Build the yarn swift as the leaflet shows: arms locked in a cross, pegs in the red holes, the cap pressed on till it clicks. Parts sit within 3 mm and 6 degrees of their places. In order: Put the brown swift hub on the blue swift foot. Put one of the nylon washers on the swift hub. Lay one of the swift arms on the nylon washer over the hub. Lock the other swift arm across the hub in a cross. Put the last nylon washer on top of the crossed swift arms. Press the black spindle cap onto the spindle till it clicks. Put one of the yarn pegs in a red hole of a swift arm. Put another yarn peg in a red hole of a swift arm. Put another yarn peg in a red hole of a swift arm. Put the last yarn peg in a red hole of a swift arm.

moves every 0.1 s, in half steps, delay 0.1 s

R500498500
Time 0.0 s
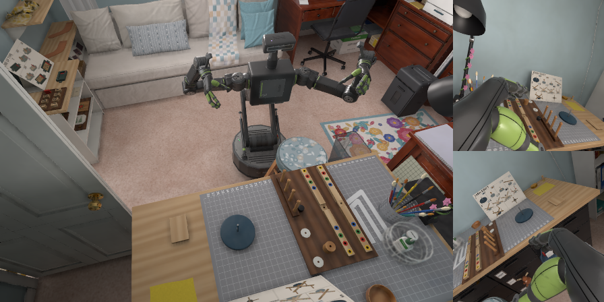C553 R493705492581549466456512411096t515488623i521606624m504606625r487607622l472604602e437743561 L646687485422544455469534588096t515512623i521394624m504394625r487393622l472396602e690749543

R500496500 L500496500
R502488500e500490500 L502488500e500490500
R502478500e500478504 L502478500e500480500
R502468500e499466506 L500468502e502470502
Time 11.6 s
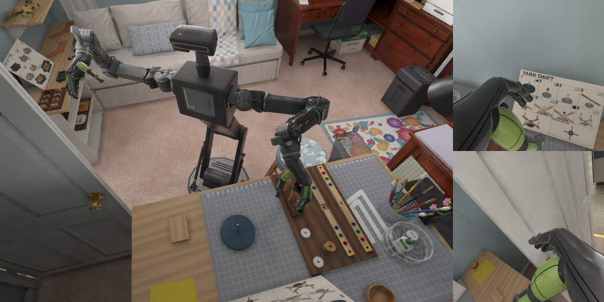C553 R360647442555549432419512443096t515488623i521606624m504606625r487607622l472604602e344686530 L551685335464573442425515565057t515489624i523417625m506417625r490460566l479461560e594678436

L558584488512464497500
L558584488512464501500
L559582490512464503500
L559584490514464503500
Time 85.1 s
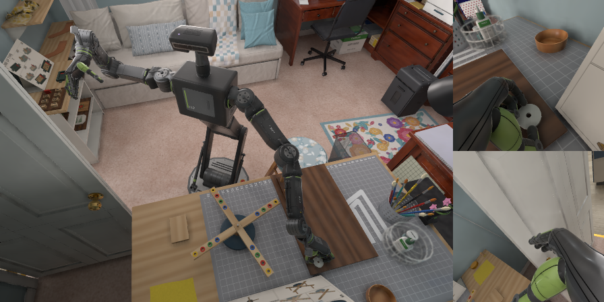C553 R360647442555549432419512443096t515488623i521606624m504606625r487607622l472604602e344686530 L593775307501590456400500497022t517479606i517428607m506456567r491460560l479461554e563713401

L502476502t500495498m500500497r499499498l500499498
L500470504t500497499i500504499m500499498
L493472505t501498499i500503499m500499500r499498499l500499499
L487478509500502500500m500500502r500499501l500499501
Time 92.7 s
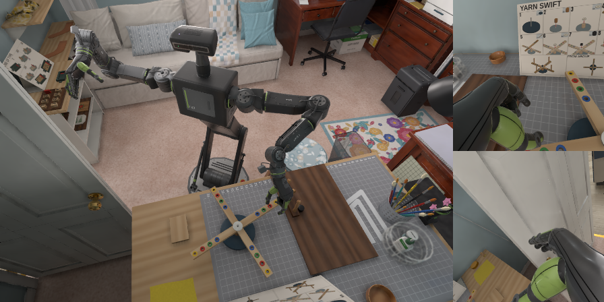C553 R360647442555549432419512443096t515488623i521606624m504606625r487607622l472604602e344686530 L552735354465588468435502576030t515484625i515423625m506456574r491459566l479461560e598675451

L601506532495526510500t500498500i500503500m500500499r499500500l501500500e496442580
L574506522495520506500t500492499i500507499m500500498r500500499l500500499
L543506512498514504500t500501500i500496500m500500501r500500501l500500501
L525510509500510504500t500502500i500496500
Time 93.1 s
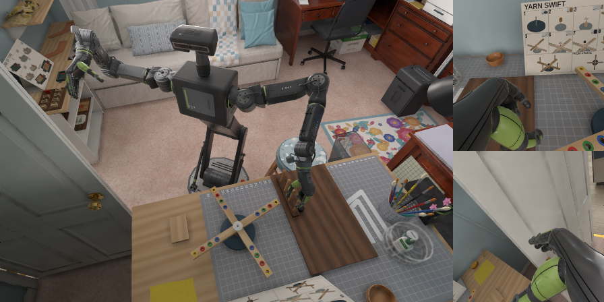C553 R360647442555548432419512443096t515488623i521606624m504606625r487607622l472604602e344686530 L569736360456585471447501585024t515481624i515428625m506456573r490459565l479461559e597667462

L521510506500508502500e491474493
L521510506500508502500l501500500e494486495
L529506507498508502500e505512513
L531506507498508502500e517550530
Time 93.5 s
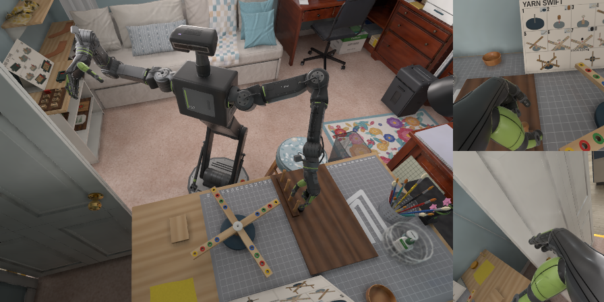C553 R360647442555549432419512443096t515488623i521606624m504606625r487607622l472604602e344686530 L574738362452584474453500588027t515482624i515424625m506456574r490460566l479461560e595661461

L533516509498510502500e522580538
L539530512500512504500
L543536514500514504500
L545542515500516504500
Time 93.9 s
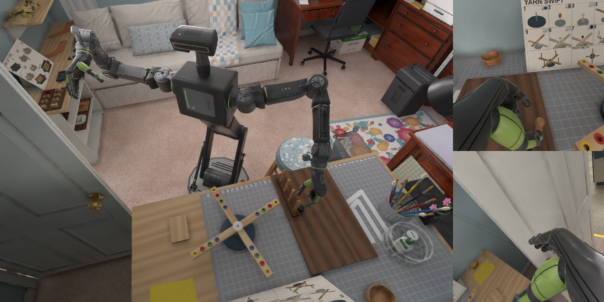C553 R360647442555549432419512443096t515488623i521606624m504606625r487607622l472604602e344686529 L582742364448582476459501591027t515483624i515424625m506456574r490460566l479461560e599676468

L549558515500518504500
L547568513500518504500
L535556510498516504500
L521536506498512502500
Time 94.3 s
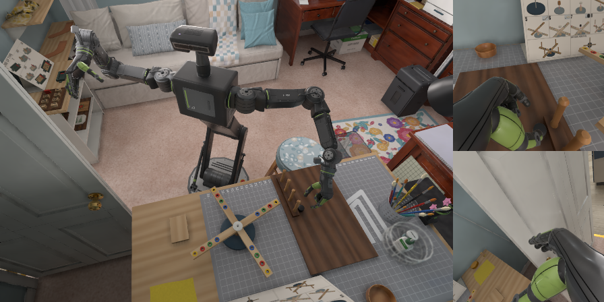C553 R360647442555549432419512443096t515488623i521606624m504606625r487607622l472604602e344686529 L592754368442580482470499595027t515483624i515424625m506456574r490460566l479461560e600694469

L508516503
L502504500
hold
L498498500
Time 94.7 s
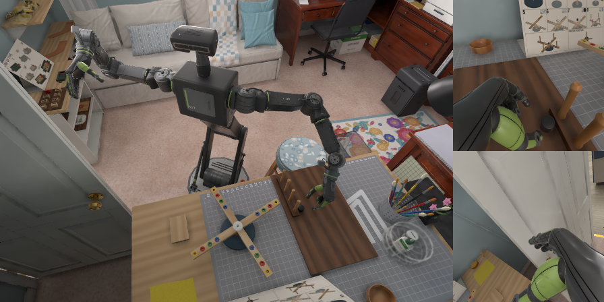C553 R361647442555549432419512443096t515488623i521606624m504606625r487607622l472604602e344686529 L595760368440579485476500597027t515483624i515424625m506456574r490460566l479461560e599699467

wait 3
L498498498
hold
hold
L482514498
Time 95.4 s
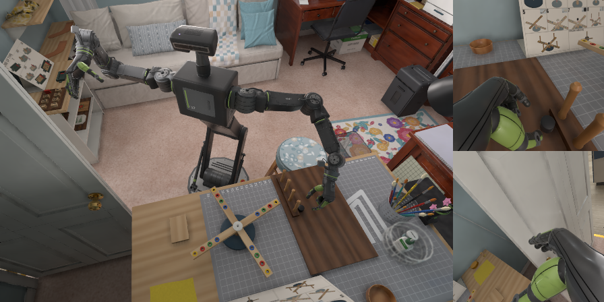C553 R361647442555549432419512443096t515488623i521606624m504606625r487607622l472604602e344686529 L594760368441579485475500597027t515483624i515424625m506456574r490460566l479461560e599699467

L468528497
L466532495
L470530495
L475528493
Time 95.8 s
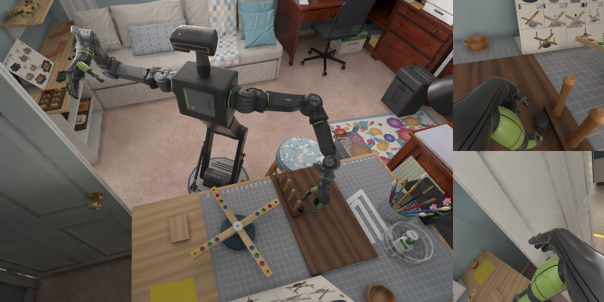C553 R360647442555549432419512443096t515488623i521606624m504606625r487607622l472604602e344686530 L589765367441579485475500597027t515483624i515424625m506456574r490460566l479461560e599701466

L480524496500500500500
L488514497
hold
L498498500
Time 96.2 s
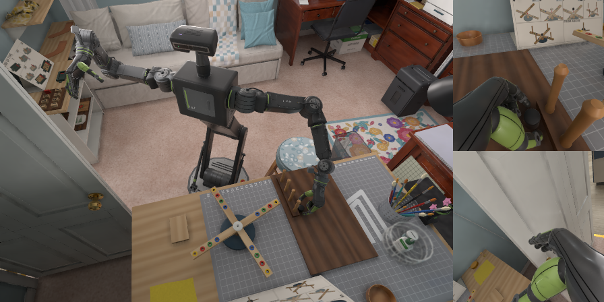C553 R360647442555549432419512443096t515488623i521606624m504606625r487607622l472604602e344686529 L585770367440579485475500597028t515483624i515424625m506456574r490460566l479461560e599702465

Lt500495500i500504500
hold
Lt500495500i500504500
Lt500496500i500504500
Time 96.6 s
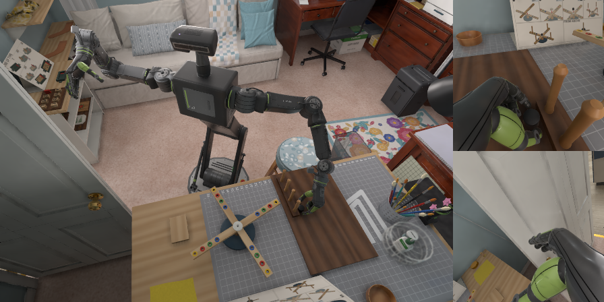C553 R360647442555549432419512443096t515488623i521606624m504606625r487607622l472604602e344686529 L585770367440579485475500597022t515478624i515427625m506456574r490460566l479461560e599702465

Lt500496500
Li500504500
Lt500496500i500504500
Lt500496500
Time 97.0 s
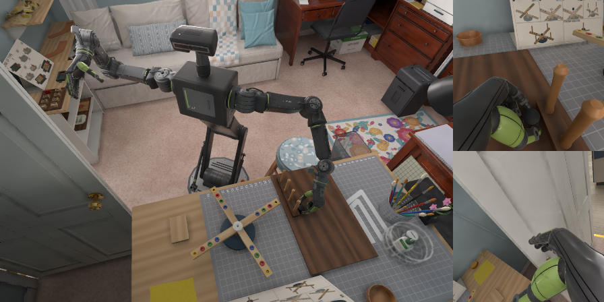C553 R360647442555549432419512443096t515488623i521606624m504606625r487607622l472604602e344686529 L585770367440579485475500597016t515475624i516431625m506456574r490460566l479461560e599702465

Lt500499500i500499500
Lt500496499i500505499m500500499r500500499l500500499
Lt500490497i501511497m500500497r500500497l500500497
Lt501486496i502515496
Lt501486496i502514496m500500497r500500497l501500497
